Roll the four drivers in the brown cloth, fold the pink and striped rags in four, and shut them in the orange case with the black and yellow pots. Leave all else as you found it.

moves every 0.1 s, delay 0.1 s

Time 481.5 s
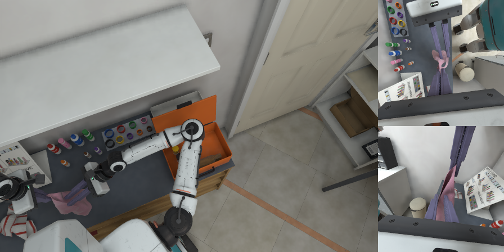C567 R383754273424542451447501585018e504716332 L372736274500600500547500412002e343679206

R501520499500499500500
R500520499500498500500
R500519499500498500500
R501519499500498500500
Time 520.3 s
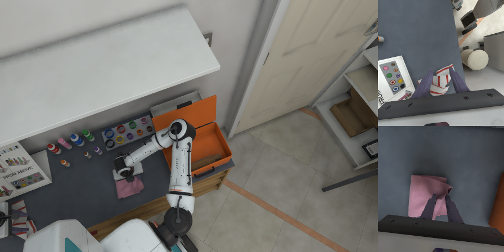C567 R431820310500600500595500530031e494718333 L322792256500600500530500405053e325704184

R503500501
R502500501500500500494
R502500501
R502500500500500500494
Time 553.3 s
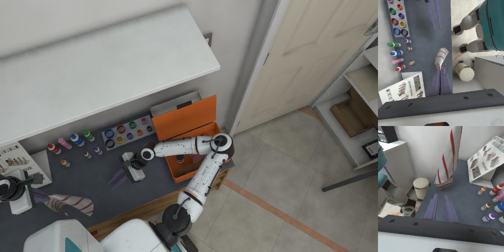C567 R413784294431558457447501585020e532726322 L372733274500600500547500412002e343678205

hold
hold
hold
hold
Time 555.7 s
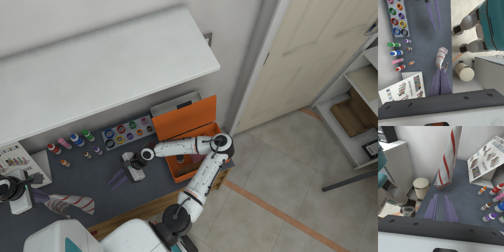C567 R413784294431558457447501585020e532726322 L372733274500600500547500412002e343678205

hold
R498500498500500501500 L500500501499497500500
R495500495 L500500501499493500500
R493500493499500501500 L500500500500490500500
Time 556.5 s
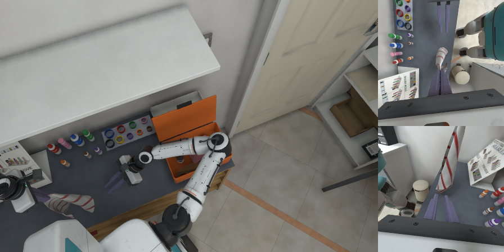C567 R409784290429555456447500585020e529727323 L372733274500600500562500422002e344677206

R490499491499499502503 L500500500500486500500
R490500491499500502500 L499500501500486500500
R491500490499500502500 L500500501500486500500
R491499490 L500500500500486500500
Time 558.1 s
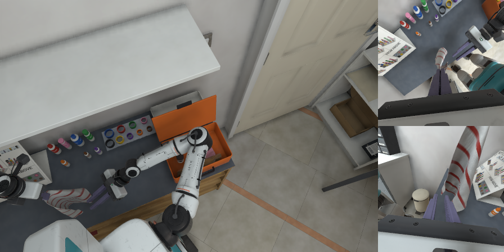C567 R393783274426546451445500583023e511731330 L371733275500600500600500493002e349671204

hold
hold
hold
hold
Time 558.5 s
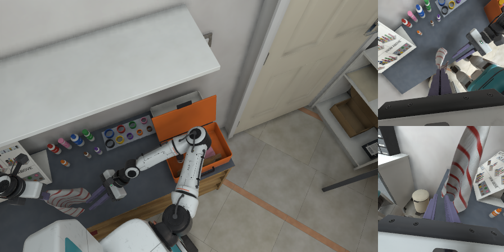C567 R392783273426546451445500583023e510731331 L371733275500600500600500496002e349670204

hold
hold
hold
hold
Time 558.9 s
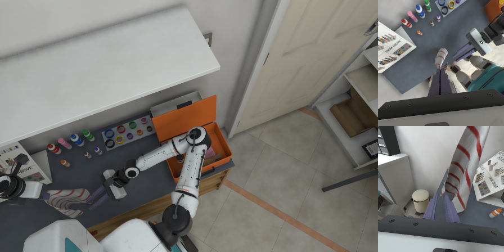C567 R392783273426546451445500583023e510731331 L371733275500600500600500496002e349670204

hold
hold
hold
hold
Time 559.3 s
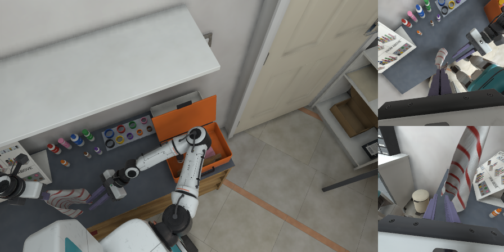C567 R392783273426546451445500583023e510731331 L371733275500600500600500496002e349670204

hold
hold
hold
hold
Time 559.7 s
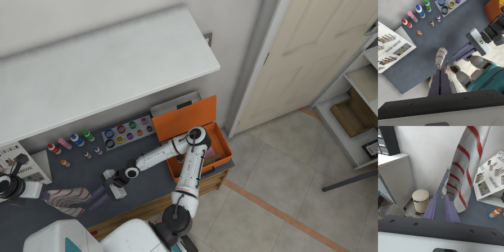C567 R392783273426546451445500583023e510731331 L371733275500600500600500496002e349670204

hold
hold
hold
hold
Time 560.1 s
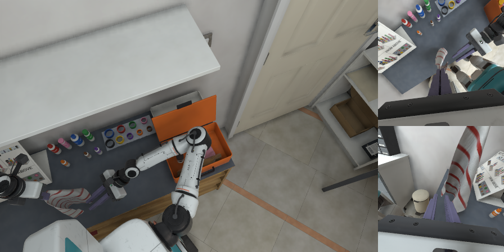C567 R392783273426546451445500583023e510731331 L371733275500600500600500496002e349670204

hold
hold
hold
R497502498
R493504496499501501500
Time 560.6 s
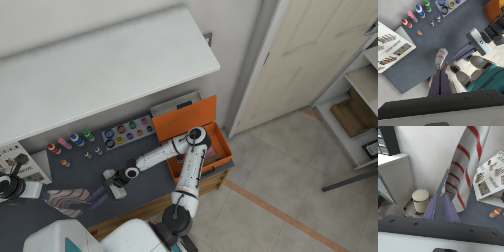C567 R392783273426546451445500583023e510731331 L371733275500600500600500496002e349670204

R489506495
R487508495500501501500
R486508494500502502500e474487506
R486508493499502502500e464473507
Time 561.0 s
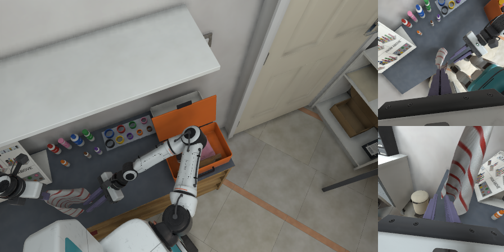C567 R388785271425544451446500584023e504731332 L371733275500600500600500496002e349670204

R487507493499501501500e459467504 Le500498500
R487508494500501500500e461474501 Le501499500
R487509494e467484499 L500500500
R487507494
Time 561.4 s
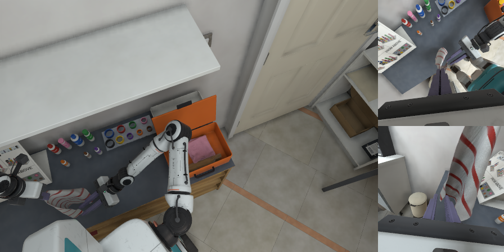C567 R382789268423542452447500585023e488720333 L371733275500600500600500496002e349670204

R489505495
R493504496
R497502498
hold
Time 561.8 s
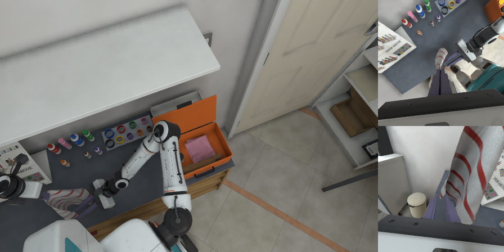C567 R378791265423543452448500585023e479718332 L371733275500600500600500496002e349670204

hold
hold
hold
hold
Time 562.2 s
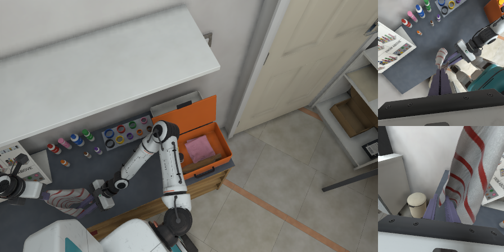C567 R378791265423543452448500585023e479718332 L371733275500600500600500496002e349670204

hold
hold
hold
hold
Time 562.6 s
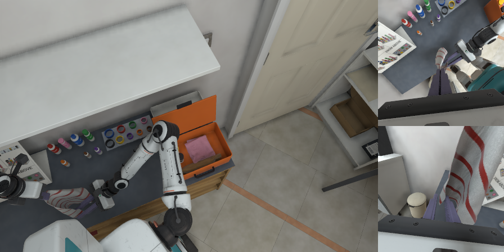C567 R378791265423543452448500585023e479718332 L371733275500600500600500496002e349670204

hold
hold
hold
hold
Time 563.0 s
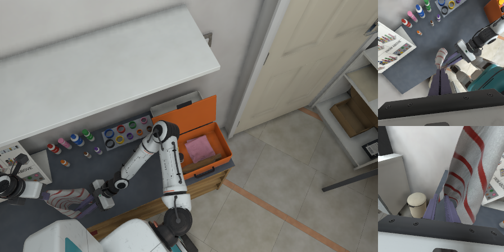C567 R378791265423543452448500585023e479718332 L371733275500600500600500496002e349670204

hold
hold
hold
hold
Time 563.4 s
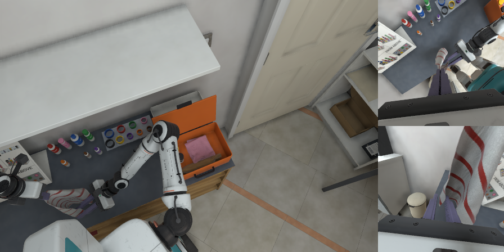C567 R378791265423543452448500585023e479718332 L371733275500600500600500496002e349670204

hold
hold
hold
hold
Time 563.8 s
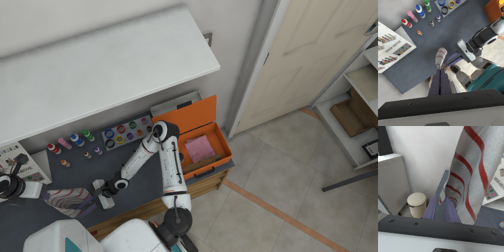C567 R378791265423543452448500585023e479718332 L371733275500600500600500496002e349670204

hold
R500500500500500500494
hold
hold
hold
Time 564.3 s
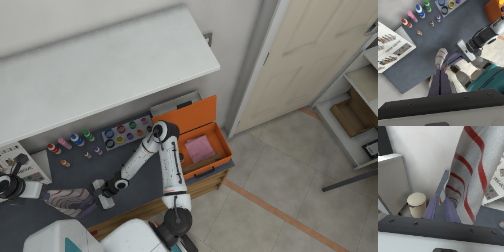C567 R378791265423543452448500585023e479718332 L371733275500600500600500496002e349670204

R500500500500500500494
hold
R500500500500500500497
hold
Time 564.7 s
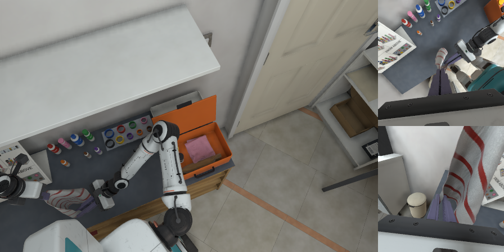C567 R378791265423543452448500585005e479718332 L371733275500600500600500496002e349670204

R500500500500500500497
hold
hold
hold
hold
R500500500500500500504
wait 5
R505498503501500499500 L500501500500496499500
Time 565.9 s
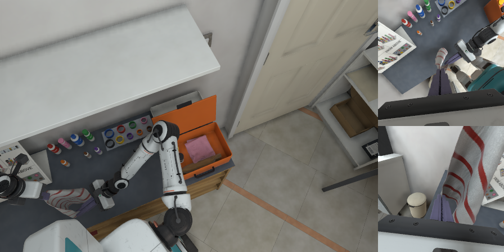C567 R378791265423543452448500585002e479718332 L371733275500600500600500496002e349670204

R511496507502500497500 L500501500500492499500
R516493510503501495500 L500502500500488499500
R519492512503501493500 L501502500500486499500
R520491514504501493500 L501503500500485499500
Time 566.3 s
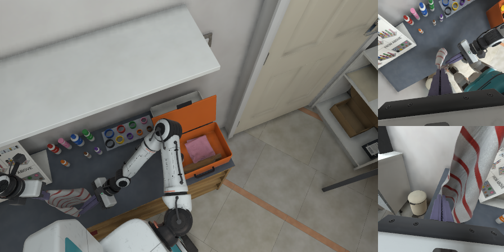C567 R382790268424547454448500586002e482712332 L371733275501600500600499507002e349670204

R521490514504500493500 L501503501500484499500
R520490514504500493500 L501503500500484499500
R520490513504501492500 L501503500500485499500
R520490511504501493500 L500504500500485499500e504496498
